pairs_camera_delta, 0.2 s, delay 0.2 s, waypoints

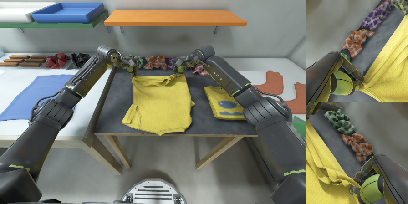R 132 -162 687, -7 54 84, -44 -77 46, 2, tips 15 30 124, 21 48 125, 4 47 126, -12 47 122, -28 49 110. L -111 -162 690, 7 54 84, -46 76 -46, 0, tips 13 -40 125, 22 -49 125, 2 -49 125, -12 -47 122, -27 -49 109. Base. Camera 472, 0 -66 -75

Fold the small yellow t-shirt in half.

R: position x=-16 y=+6 z=+19 rotation rx=-3.4 ry=-0.6 rz=-2.6 grip=-2 thumb thumb_x=+5 thumb_y=+34 thumb_z=-15 index index_x=-2 index_y=-20 index_z=-10 middle middle_x=+2 middle_y=-11 middle_z=-6 ring ring_x=+0 ring_y=+0 ring_z=+0 little little_x=+0 little_y=+1 little_z=+0 | L: position x=-6 y=+1 z=+20 rotation rx=-1.9 ry=-0.3 rz=+1.3 thumb thumb_x=+7 thumb_y=-39 thumb_z=-21 index index_x=-4 index_y=+21 index_z=-10 middle middle_x=+3 middle_y=+11 middle_z=-5 ring ring_x=+0 ring_y=+0 ring_z=+0 little little_x=+0 little_y=+0 little_z=+0 | base forward=+0 left=+0 turn_left=+0.0
